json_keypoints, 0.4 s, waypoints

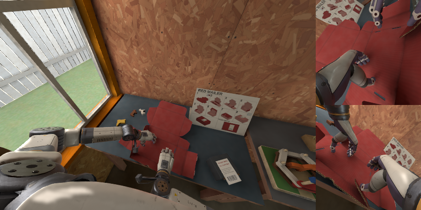R 335 48 68, 37 1 -93, 93 4 37, 63, tips 17 8 125, 21 87 125, 4 87 125, -12 87 121, -28 89 109. L 419 179 17, 0 0 -100, -60 80 0, 55, tips 15 -14 124, 21 -85 125, 4 -84 124, -12 -87 122, -28 -89 109. Camera 124 22 749, 67 20 -72, 28 -96 0
{"right": {"points": [290.7, 46.5, 179.8, 295.9, 46.2, 52.9, 373.4, 49.9, 83.4], "thumb": [16.7, 8.4, 124.5], "index": [20.6, 86.7, 124.9], "middle": [4.0, 86.8, 125.3], "ring": [-12.4, 87.2, 121.5], "little": [-27.6, 88.8, 109.0]}, "left": {"points": [418.9, 179.4, 136.7, 396.7, 209.2, 16.5, 442.1, 149.0, 16.9], "thumb": [14.9, -14.2, 123.5], "index": [21.3, -85.4, 125.0], "middle": [3.8, -83.8, 124.5], "ring": [-12.4, -87.2, 121.9], "little": [-27.6, -89.4, 109.1]}}

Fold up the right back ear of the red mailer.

{"right": {"points": [292.3, -11.9, 202.4, 314.6, -11.2, 77.1, 388.6, -7.7, 119.2], "thumb": [16.9, 6.4, 124.5], "index": [20.6, 86.9, 124.9], "middle": [4.1, 86.0, 125.6], "ring": [-12.5, 87.0, 121.5], "little": [-28.0, 89.4, 109.0]}, "left": {"points": [415.9, 182.6, 122.4, 391.2, 215.3, 2.5, 440.1, 150.6, 2.2], "thumb": [14.8, -9.6, 124.7], "index": [21.3, -83.9, 125.7], "middle": [3.8, -84.8, 124.7], "ring": [-12.4, -87.0, 121.9], "little": [-27.6, -89.1, 109.0]}}
